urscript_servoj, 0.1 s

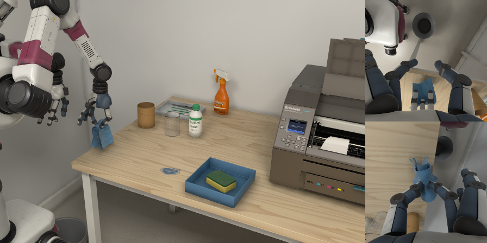R joints 157 -15 -5 120 -136 32 46, 485 -188 116, -2 10 -99, -18 98 10, 0, tips 0 -10 145, 23 77 145, 0 8 147, -23 78 145. L joints 108 17 84 111 92 84 102, 455 -3 126, 0 0 -100, 99 15 0, 36, tips 0 28 145, 23 -103 129, 0 -26 147, -23 -102 129. Torso joints 147. Camera -677 -1152 807, 81 41 -42, 45 -89 2
servoj([2.7415, -0.2705, -0.0870, 2.0997, -2.3799, 0.5547, 0.7962]) # right
rq_move(255) # right
set_thumb([0.000, -0.010, 0.145]) # right
set_index([0.023, 0.077, 0.145]) # right
set_middle([0.000, 0.008, 0.147]) # right
set_ring([-0.023, 0.078, 0.145]) # right
servoj([1.8776, 0.3018, 1.4715, 1.9399, 1.6127, 1.4721, 1.7824]) # left
rq_move(183) # left
set_thumb([0.000, 0.028, 0.145]) # left
set_index([0.023, -0.103, 0.129]) # left
set_middle([0.000, -0.026, 0.147]) # left
set_ring([-0.023, -0.102, 0.129]) # left
set_torso([0.147])

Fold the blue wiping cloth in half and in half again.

servoj([2.7344, -0.2566, -0.0908, 2.0981, -2.3802, 0.5490, 0.7851]) # right
set_thumb([0.000, 0.003, 0.139]) # right
set_index([0.023, 0.078, 0.145]) # right
set_middle([0.000, -0.013, 0.136]) # right
servoj([1.8770, 0.3010, 1.4711, 1.9387, 1.6127, 1.4720, 1.7820]) # left
rq_move(182) # left
